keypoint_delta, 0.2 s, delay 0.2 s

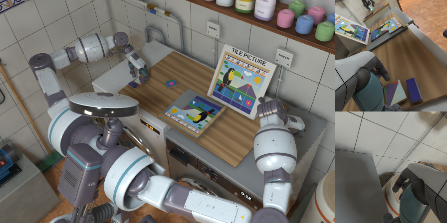R 429 1170 896, -1 100 0, 99 1 13, 37, tips 22 19 142, 23 98 144, 9 55 93. L -270 1275 1480, 0 100 0, -82 0 57, 42, tips 22 -15 149, 21 -101 150, 9 -54 93. Base. Camera 1314, -6 73 68, 100 8 0

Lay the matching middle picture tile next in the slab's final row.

R500500500495500499504500501t499500500i500499500m500500499 L499514499497500504505500499t500500500i500500500m500500500 B500500500
